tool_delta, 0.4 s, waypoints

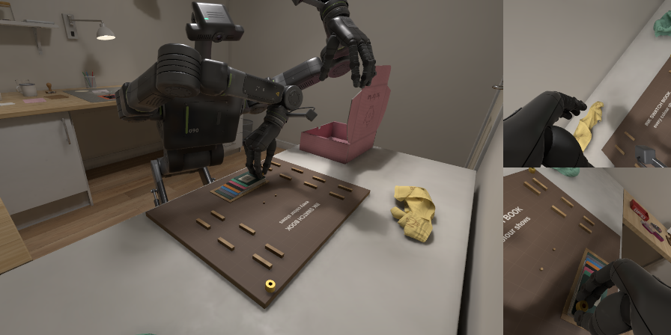R 40 315 663, 0 100 0, -72 0 -70, 9, tips 15 33 125, 24 58 126, 6 57 125, -10 43 56, -22 42 51. L 215 55 654, 0 100 0, -47 0 88, 96, tips 15 12 123, 21 -106 124, 4 -106 125, -13 -107 122, -28 -104 102. Camera 1121, 2 42 91, 100 -4 0

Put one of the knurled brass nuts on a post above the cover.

R500500499501500394512t499495500i500505500m500508500r500497505l500499504 L500500499500500500500
